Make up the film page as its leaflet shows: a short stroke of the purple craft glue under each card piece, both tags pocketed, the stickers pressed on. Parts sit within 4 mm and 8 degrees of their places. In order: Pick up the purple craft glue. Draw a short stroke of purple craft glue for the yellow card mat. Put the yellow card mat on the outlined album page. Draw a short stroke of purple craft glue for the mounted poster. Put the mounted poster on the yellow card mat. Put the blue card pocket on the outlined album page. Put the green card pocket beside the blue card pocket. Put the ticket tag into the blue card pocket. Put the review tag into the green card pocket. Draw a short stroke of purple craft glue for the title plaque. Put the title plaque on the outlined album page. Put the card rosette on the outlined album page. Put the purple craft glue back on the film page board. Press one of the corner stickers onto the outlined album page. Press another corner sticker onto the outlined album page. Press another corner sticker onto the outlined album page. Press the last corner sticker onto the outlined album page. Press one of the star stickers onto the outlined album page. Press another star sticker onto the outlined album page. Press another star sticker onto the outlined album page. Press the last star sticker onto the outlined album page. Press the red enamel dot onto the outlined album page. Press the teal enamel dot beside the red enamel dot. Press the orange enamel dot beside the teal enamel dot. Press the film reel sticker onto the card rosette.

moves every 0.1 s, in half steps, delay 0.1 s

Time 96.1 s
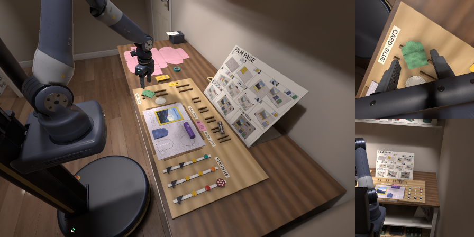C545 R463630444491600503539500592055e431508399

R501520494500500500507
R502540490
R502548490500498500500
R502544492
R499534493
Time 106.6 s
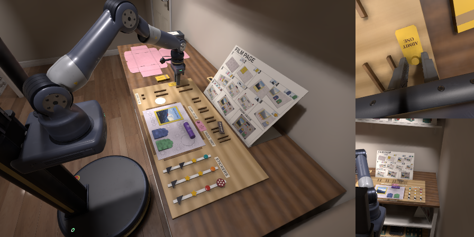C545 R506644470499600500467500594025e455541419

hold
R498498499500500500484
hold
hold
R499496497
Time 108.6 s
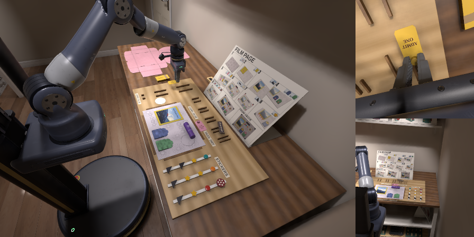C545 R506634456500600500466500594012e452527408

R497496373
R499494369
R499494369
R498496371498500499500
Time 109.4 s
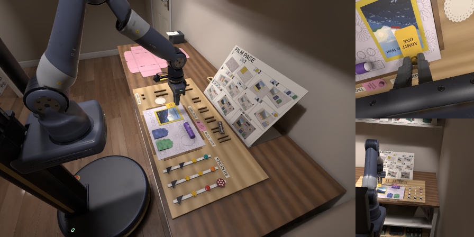C545 R505633401501600501466499594012e450511379

R499504380499500497500
R498512395
R499526436
R500538476
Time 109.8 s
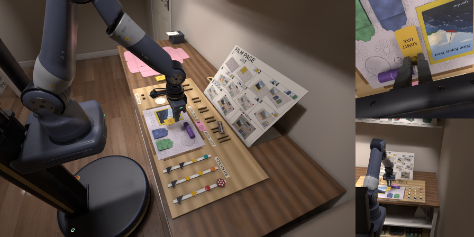C545 R505634377502600502466499594012e451510369

R500530496
R500510500
hold
hold
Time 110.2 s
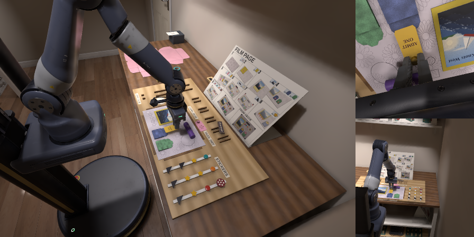C545 R505639376502600501466500594012e454512369

hold
hold
R499500502
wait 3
R500508500
R498518499
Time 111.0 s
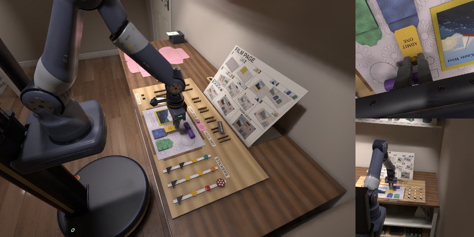C545 R505640376502600501466500594012e454513370

R493516497
R487508494
R481502493
R479500493
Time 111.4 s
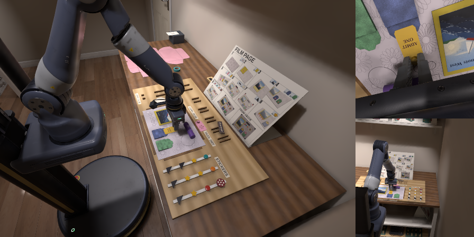C545 R503643376502600501466500594012e455513369

R477498492499502502500
R476500489499502506500
R476500491
R474500490
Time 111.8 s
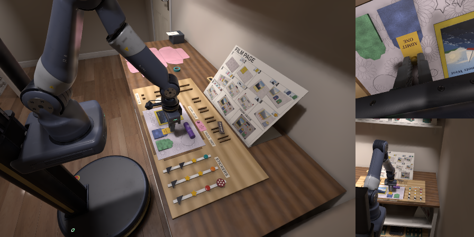C545 R498643374500600501467499594012e454512368

R474500490499500502500
R477500492
R487498494
hold
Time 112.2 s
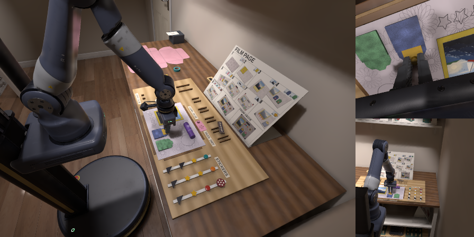C545 R493643372499600500467499594012e452511368

hold
R498500499
R498500499500500500512
hold
hold
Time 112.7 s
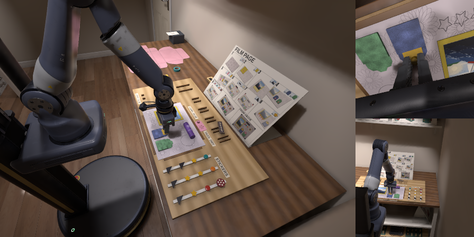C545 R493643372499600500467499594018e452511368

hold
hold
R500496500
R500490500500498500500
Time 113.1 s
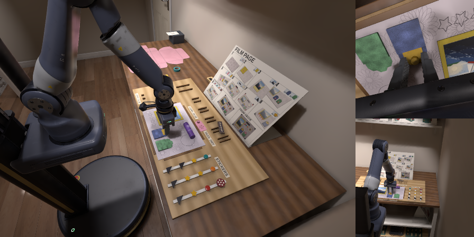C545 R493643372499600500466499594024e452511368

R506470501500492500500
R515454505500480500500
R538458513500454500500
R559474521500426500500
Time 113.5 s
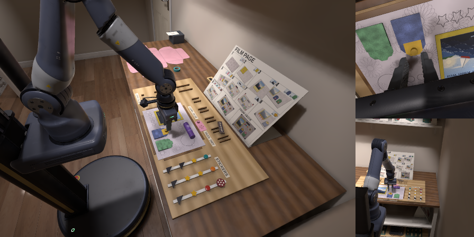C545 R497635374499600500450499587024e448508368

R570486524500414500500
R572492525500412500500
R570494524500412500500
R570494524501414498500
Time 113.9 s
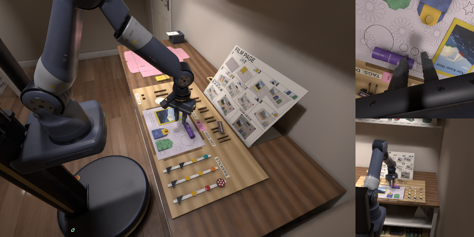C545 R513633379498600500407498538024e455514371

R570494524501414498500
R566494524500416500500
R559494521500426500500
R546494515501442498500
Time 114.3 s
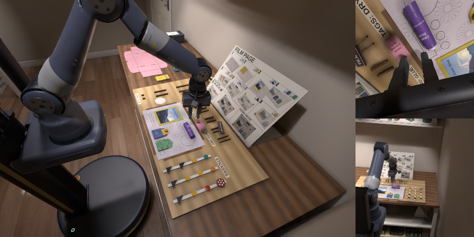C545 R529632384498600499404498472024e463521373

R523496507501468498500
hold
hold
R498498499
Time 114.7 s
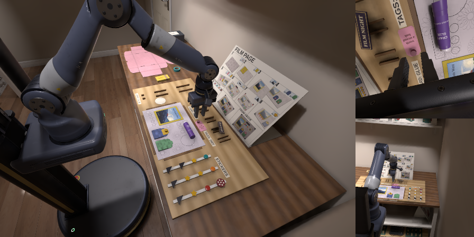C545 R531631385499600500407499464024e464523374

R500502500500500500500
R500518504500498500500
R501536507
R501544507501498498500
R501544507
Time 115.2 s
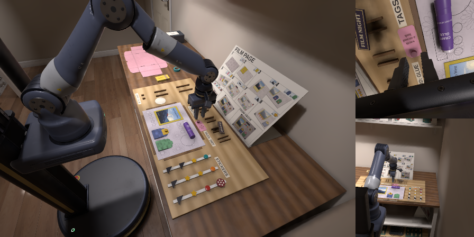C545 R531637386499600500407499463024e467526375

R500534504500498500500
R499524502
R498510499
hold
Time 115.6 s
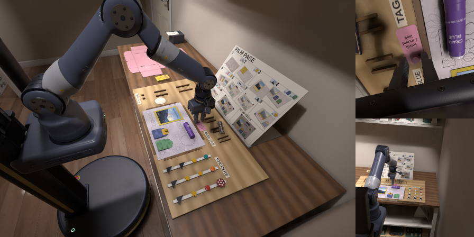C545 R532644387499600500408499461024e470529376

hold
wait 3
R496498498
hold
hold
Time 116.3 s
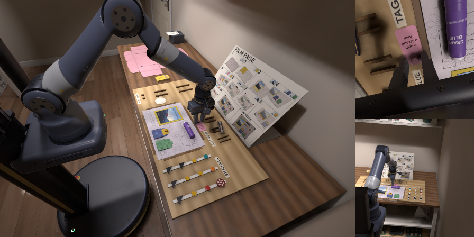C545 R531644387499600500408499462024e470529376

hold
R498498499500500500485
hold
hold
hold
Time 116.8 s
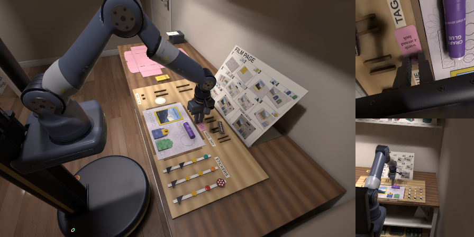C545 R531644387499600500408499462013e470529376

hold
hold
R498498499500500500497
R498498499500500500497
R498498499500500500497
R498500499500500500497
R498500499500500500497
R498498499500500500505
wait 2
R497474496501502498500
R494452493501510498500
R482448478500536500500
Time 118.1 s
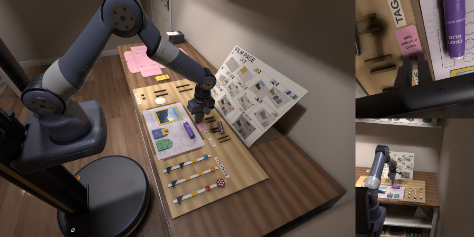C545 R531640387500600500407499463012e467526375

R469460461502564501500
R464476454503578499500
R461488451501584498500
R459494450500586500500
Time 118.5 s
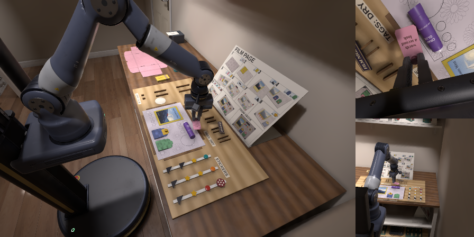C545 R525633379500600501401500511012e461518370

R461494451502584501500
R461496451503584499500
R459498450503584499500
R460502453502582501500
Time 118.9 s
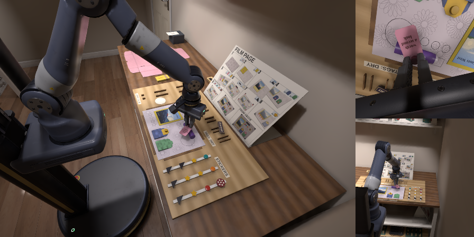C545 R516633368501600502427500568012e455513364

R465512457502576501500
R476528471502550501500
R490536489500520500500
R498526499
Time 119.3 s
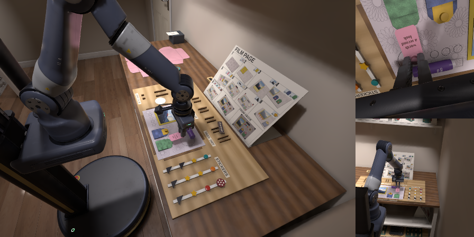C545 R510638361501600502465499594012e456514361

R500508500
hold
hold
R498508499
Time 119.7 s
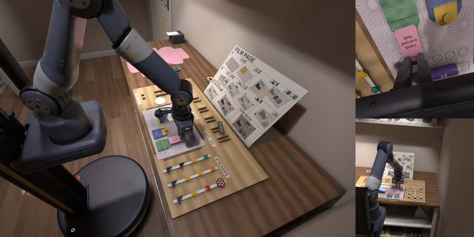C545 R510639361502600502465499594012e457514361

R498518499501500498500
R492516498
R486508496
R481502493
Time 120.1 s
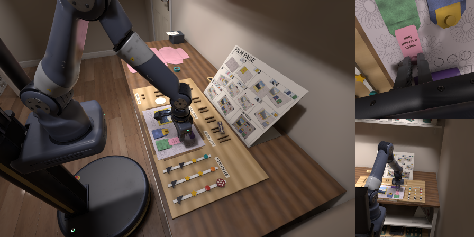C545 R509642360502600502465499594012e458515361

R479500493
R477498492498500504500
R476500491497500505500
R476500491
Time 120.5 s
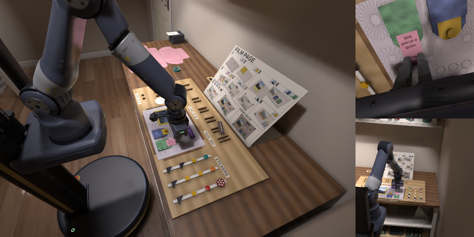C545 R504643359500600501465499594012e456514360

R476500491499498502500
R474500490
R476500489499500502500
R486500493
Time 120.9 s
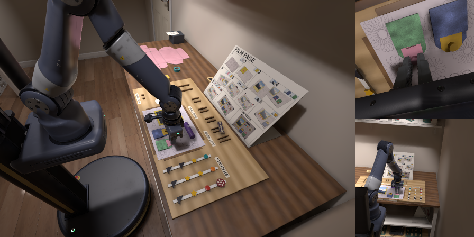C545 R499643356499600500464499593012e454513359

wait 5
R500500500
hold
hold
hold
R498500499500500500528
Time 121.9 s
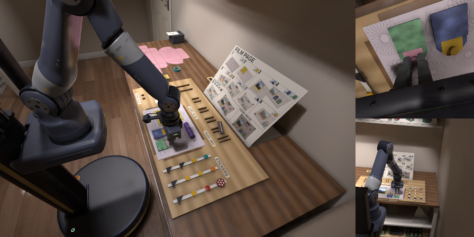C545 R499643356499600500464499593012e454513359

hold
hold
R500498500
hold
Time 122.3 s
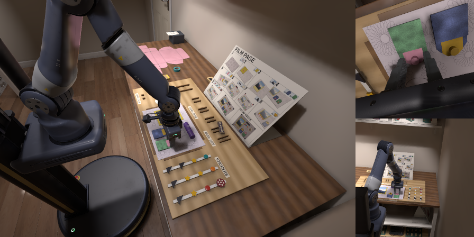C545 R499643356499600500464499593040e454513359

hold
R498498499
R498496499
R502482501504506502500
R506460505507518503500
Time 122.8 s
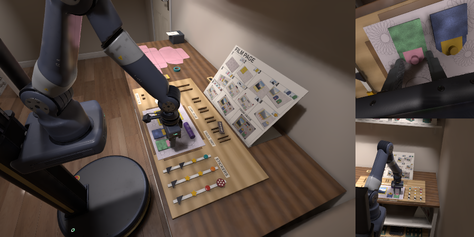C545 R499641357498600501466498594040e454512359

R516454514512538508500
R526466525520562514500
R534484531524578520500
R537492530524582524500
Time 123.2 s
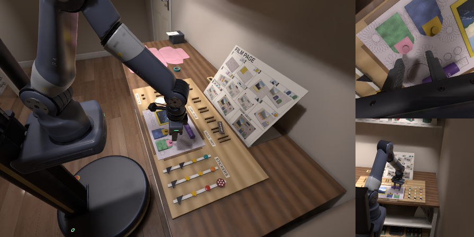C545 R504634362492598516509484598040e454512357

R537494530521580530500
R536496532521580534500
R536496532520578538500
R536496532517578543500
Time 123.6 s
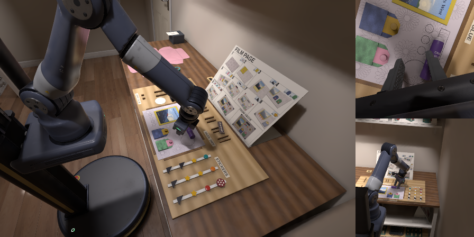C545 R512633368485591538567481572040e462520354

R533496529515570543500
R527496523512556536500
R517496517508536526500
R506498507503516512500
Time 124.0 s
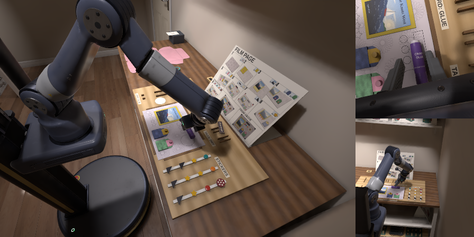C545 R519632374480582554593499537040e469527352

hold
hold
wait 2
R498514499
R498530499
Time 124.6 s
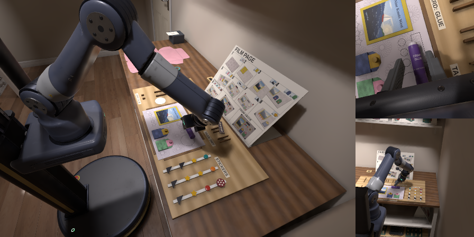C545 R519633374480582554594500535040e469528352

R498534499
R498532499500498500500
R498526499
R497522501
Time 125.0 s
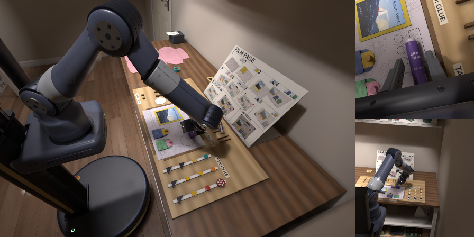C545 R519640374479581554593500536040e473532351

R500512500
hold
hold
hold
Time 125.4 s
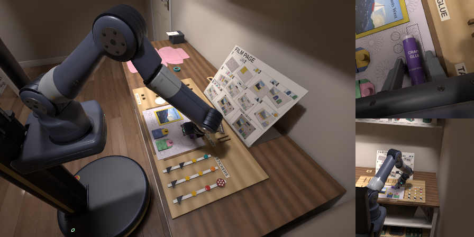C545 R519642374479582554593500536040e473533351

R497498501501500498460
hold
hold
hold
hold
